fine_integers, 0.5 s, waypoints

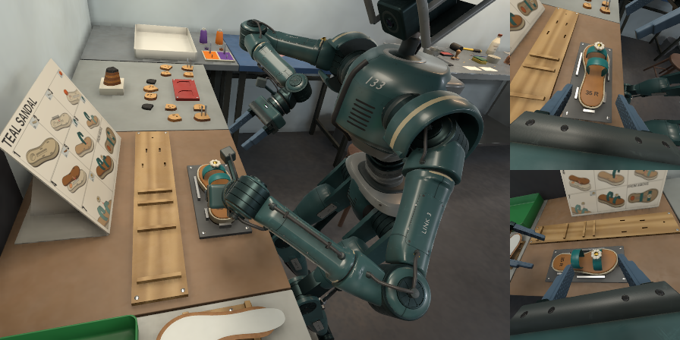R 396 -48 981, 74 20 -64, 26 -96 1, 80. L 449 139 938, 2 -76 -65, -100 -3 0, 80. Base. Camera 559 692 1443, -23 -77 -60, -97 18 14
39600,-4824,98074,-27239,-3709,-12835,7998,44937,13935,93787,17394,-16876,7968,8011,0,0,0

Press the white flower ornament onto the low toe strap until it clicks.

done
